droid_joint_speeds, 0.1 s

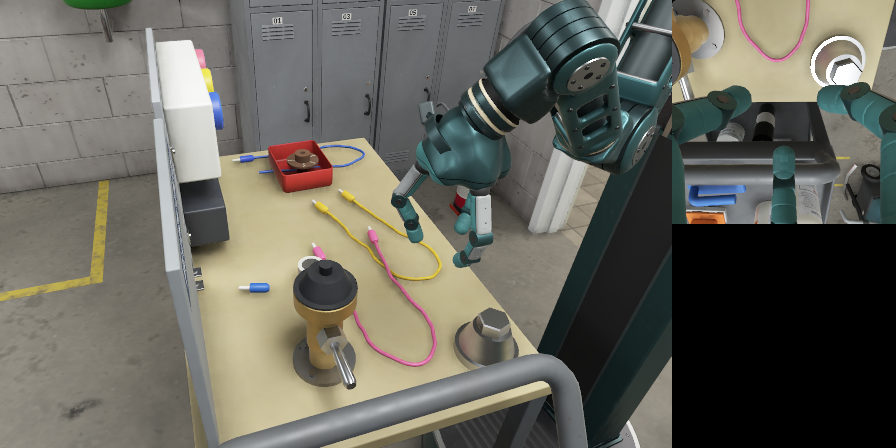R joints -20 18 115 -33 -105 -142, 470 80 220, 0 -1 -100, -82 57 -1, 54, tips 0 -35 152, 31 18 153, -31 18 153. Torso joints 817. Camera 781 454 583, -32 -73 -60, -92 39 3

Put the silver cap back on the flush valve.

[-0.24, -0.45, 0.54, 0.25, 0.04, -0.30, 0.63, 0.000, 0.000, 0.000, 0.000, 0.000, 0.000, 0.000, 0.000, 0.000, 0.000]
